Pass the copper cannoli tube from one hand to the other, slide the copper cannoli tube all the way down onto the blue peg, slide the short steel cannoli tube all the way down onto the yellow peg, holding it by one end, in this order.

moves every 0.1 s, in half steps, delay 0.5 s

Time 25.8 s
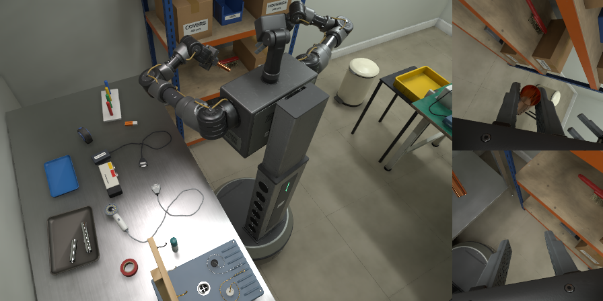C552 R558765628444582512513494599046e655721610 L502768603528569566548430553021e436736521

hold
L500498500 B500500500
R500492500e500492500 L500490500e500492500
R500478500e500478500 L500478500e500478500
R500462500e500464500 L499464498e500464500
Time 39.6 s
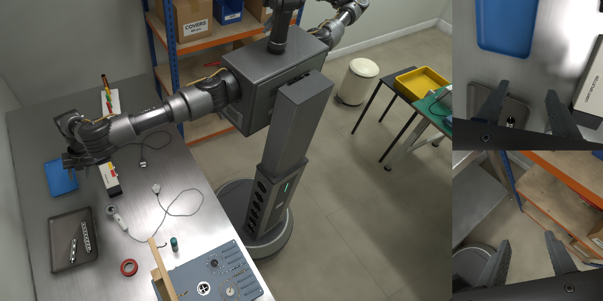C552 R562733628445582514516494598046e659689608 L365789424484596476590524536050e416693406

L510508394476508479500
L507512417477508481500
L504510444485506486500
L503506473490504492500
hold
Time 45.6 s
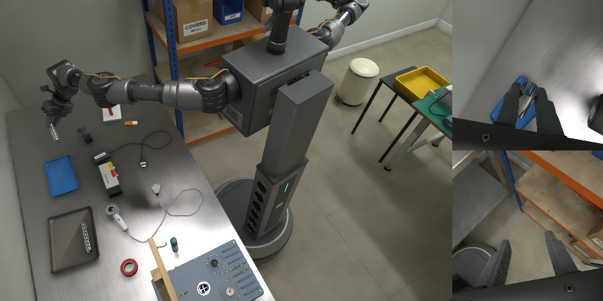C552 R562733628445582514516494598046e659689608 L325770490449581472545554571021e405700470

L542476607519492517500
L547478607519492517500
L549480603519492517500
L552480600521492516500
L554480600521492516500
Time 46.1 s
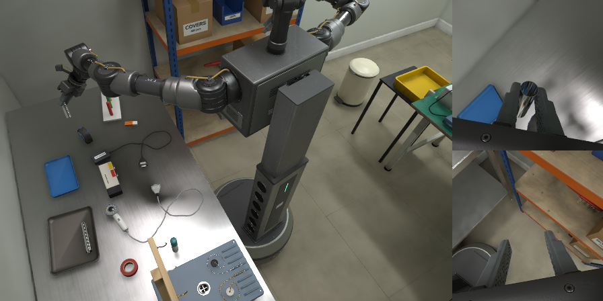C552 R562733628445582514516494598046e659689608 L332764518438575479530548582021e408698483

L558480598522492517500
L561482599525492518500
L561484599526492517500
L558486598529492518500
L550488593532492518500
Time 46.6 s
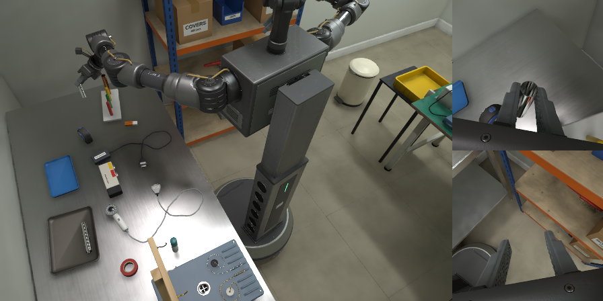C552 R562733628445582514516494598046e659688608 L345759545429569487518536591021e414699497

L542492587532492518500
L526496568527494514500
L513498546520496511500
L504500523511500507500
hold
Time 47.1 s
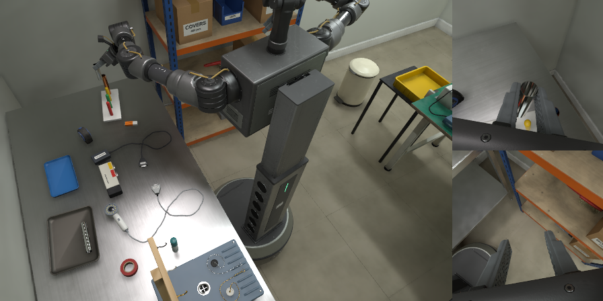C552 R562733628445582514516494598046e659688608 L360754573418557497505512599021e423702511

hold
hold
hold
L496502477
L492510451
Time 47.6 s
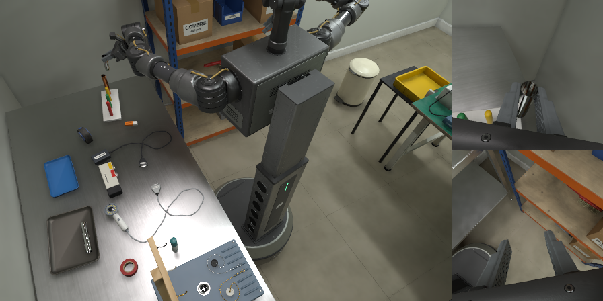C552 R562733628445582514516494598046e659688608 L363754582414551502503500600021e428704516

L489526430502498499500
L488540428
L491548445
L495550468
L499544487
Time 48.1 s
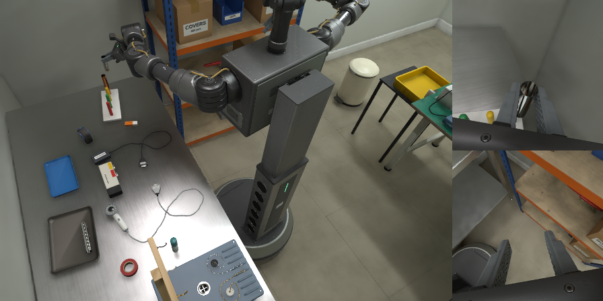C552 R562734628445582514516494598046e659688608 L362756576414551502503500600021e424705511

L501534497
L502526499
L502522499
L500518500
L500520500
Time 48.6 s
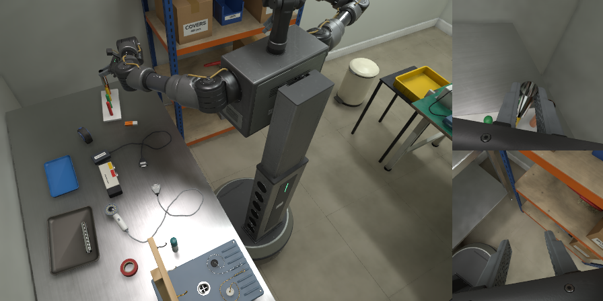C552 R562733628445582514516494598046e659688608 L361766566414551502502500600021e419711501

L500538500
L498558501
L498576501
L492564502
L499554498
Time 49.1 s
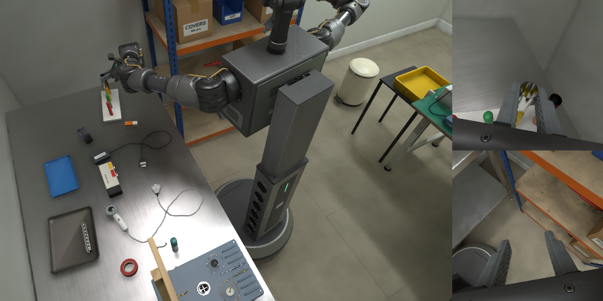C552 R562733628444582514516494598046e659688608 L361770565413550502502499600021e420713501

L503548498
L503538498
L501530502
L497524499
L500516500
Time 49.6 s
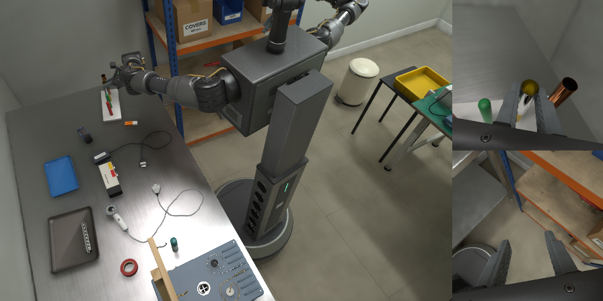C552 R562733628445582514516494598046e659689608 L361787565414552501502500600021e423719504

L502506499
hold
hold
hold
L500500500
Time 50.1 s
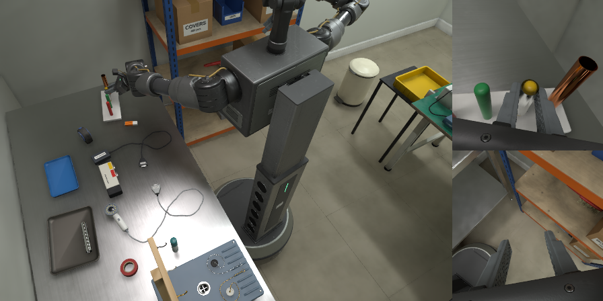C552 R562733628445582514516494598046e659688608 L361793565414552502502500600021e426723505

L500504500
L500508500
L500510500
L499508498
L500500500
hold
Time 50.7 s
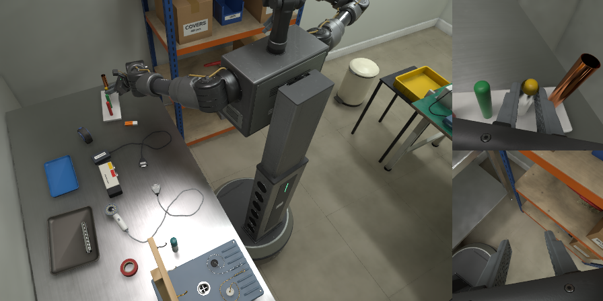C552 R562733628445582514516494598046e659688608 L361794565414552502502500600021e427724506

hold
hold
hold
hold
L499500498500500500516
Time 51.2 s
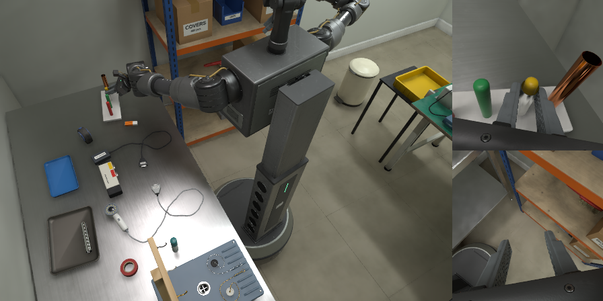C552 R562734628445582514516494598046e659689608 L361794566414552502502500600021e427724506

hold
hold
hold
L506496499
L521488499
L538474498499500498500
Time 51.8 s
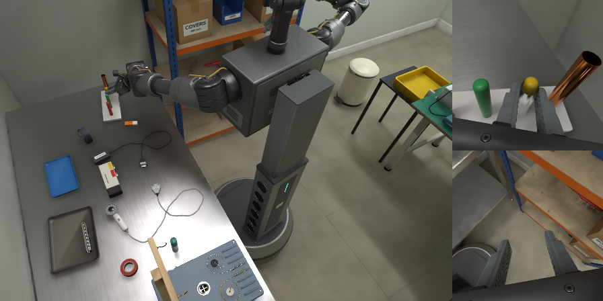C552 R562733628445582514516494598046e659688608 L361794566414552502502500600027e427724506

L556458497499500494500
L559442498499500487500
L541428499499500479500
L518426499499498475500
L509436499498498478500
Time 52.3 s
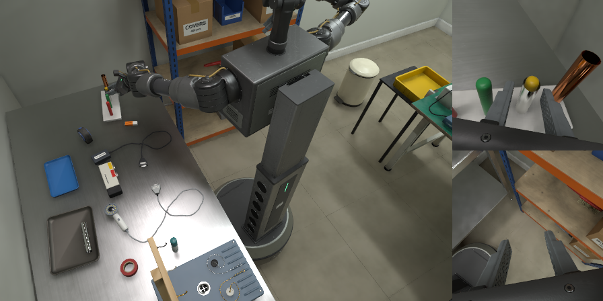C552 R562733628445582514516494598046e659688608 L364793565414552502502500600037e425723504

L506458499500500484500
L504478500499500491500
hold
L500500500
hold
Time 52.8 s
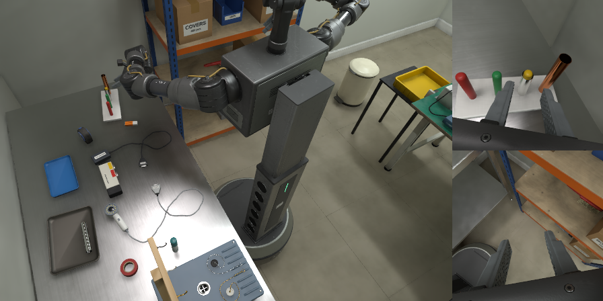C552 R562733628445582514516494598046e659688608 L374777565423564502502500600037e422719501

hold
hold
hold
hold
hold
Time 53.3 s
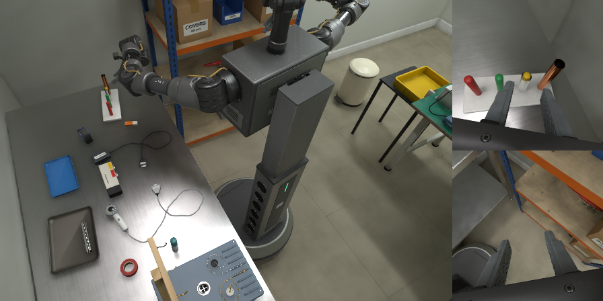C552 R562733628445582514516494598046e659688608 L375773565427568502502500600037e421717501

hold
hold
hold
hold
hold
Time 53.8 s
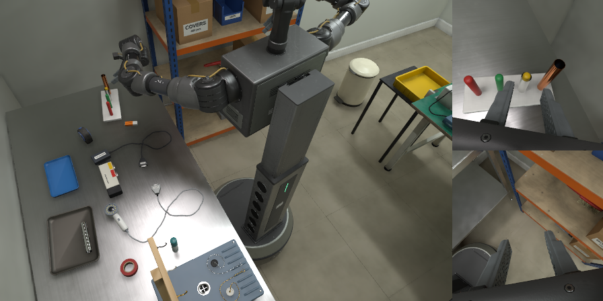C552 R562733628445582514516494598046e659688608 L375773565427568502502500600037e421717501

hold
hold
hold
hold
hold
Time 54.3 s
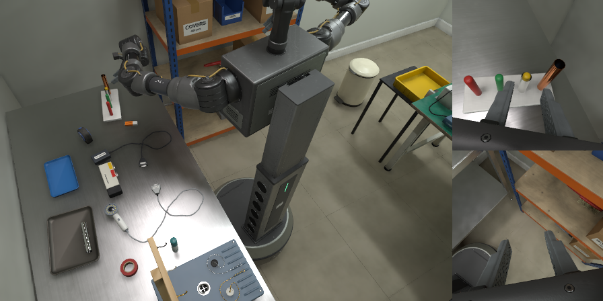C552 R562733628445582514516494598046e659688608 L375773565427568502502500600037e421717501

done
